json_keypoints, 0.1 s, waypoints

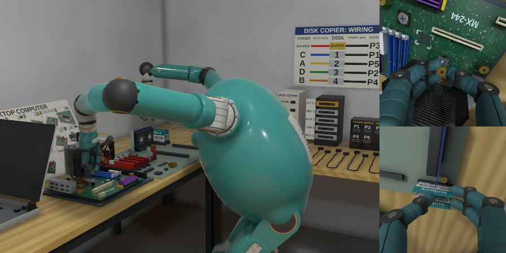R 480 -472 139, -2 0 -100, 99 -10 -2, 24, tips 0 -21 146, 12 20 146, -12 20 147. L 496 211 79, 5 -20 -98, 6 98 -19, 7, tips 0 14 145, 12 -10 146, -12 -10 146. Base. Camera -87 1540 500, 17 -97 -19, -98 -18 -1
{"right": {"points": [482.3, -472.1, 258.6, 458.2, -469.5, 139.1, 501.6, -474.1, 138.2], "thumb": [0.0, -20.8, 145.7], "index": [11.5, 20.1, 146.4], "middle": [-11.5, 19.9, 146.6]}, "left": {"points": [489.1, 234.6, 196.2, 496.4, 224.2, 76.1, 494.9, 198.0, 81.3], "thumb": [0.0, 13.7, 144.9], "index": [11.5, -10.3, 146.2], "middle": [-11.5, -10.1, 146.4]}, "base": [0.0, 0.0, 0.000]}

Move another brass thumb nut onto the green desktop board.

{"right": {"points": [481.5, -471.8, 258.6, 457.7, -469.1, 138.9, 501.1, -474.3, 138.2], "thumb": [0.0, -20.9, 145.6], "index": [11.5, 20.2, 146.3], "middle": [-11.5, 20.0, 146.5]}, "left": {"points": [490.1, 233.0, 183.3, 498.0, 219.4, 63.9, 497.0, 199.8, 67.7], "thumb": [0.0, 2.3, 140.4], "index": [11.5, -0.8, 142.5], "middle": [-11.5, 0.1, 141.9]}, "base": [0.1, -0.1, 0.000]}
